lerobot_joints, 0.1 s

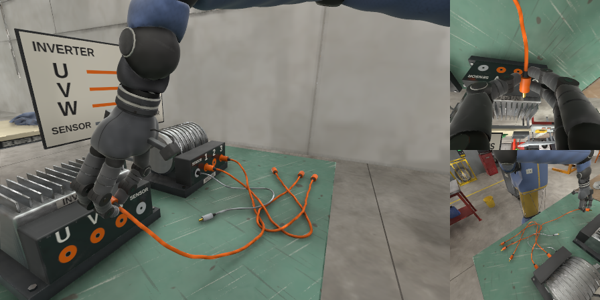R joints 111 10 -104 105 -65 -3 72, 751 185 183, 33 20 -92, -41 91 5, 12, tips 0 -18 175, 15 14 177, -15 19 177. Torso joints 618. Base. Camera 360 298 389, 67 -68 -30, -71 -70 1
{"j1.pos": 111.1, "j2.pos": 10.0, "j3.pos": -104.4, "j4.pos": 104.9, "j5.pos": -64.8, "j6.pos": -3.3, "j7.pos": 72.3, "grip.pos": 8, "thumb_x.pos": 0.0, "thumb_y.pos": -18.2, "thumb_z.pos": 175.3, "index_x.pos": 15.2, "index_y.pos": 13.5, "index_z.pos": 177.5, "middle_x.pos": -15.2, "middle_y.pos": 19.2, "middle_z.pos": 177.3, "t1.pos": 617.7, "forward.pos": 0.0, "left.pos": 0.0, "turn_left.pos": 0.0}

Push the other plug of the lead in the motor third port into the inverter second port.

{"j1.pos": 107.6, "j2.pos": 4.7, "j3.pos": -106.4, "j4.pos": 93.5, "j5.pos": -69.6, "j6.pos": 8.9, "j7.pos": 70.8, "grip.pos": 0, "thumb_x.pos": 0.0, "thumb_y.pos": 9.3, "thumb_z.pos": 162.1, "index_x.pos": 15.2, "index_y.pos": -8.4, "index_z.pos": 167.7, "middle_x.pos": -15.2, "middle_y.pos": -3.2, "middle_z.pos": 168.5, "t1.pos": 618.5, "forward.pos": 0.0, "left.pos": -0.1, "turn_left.pos": 0.0}
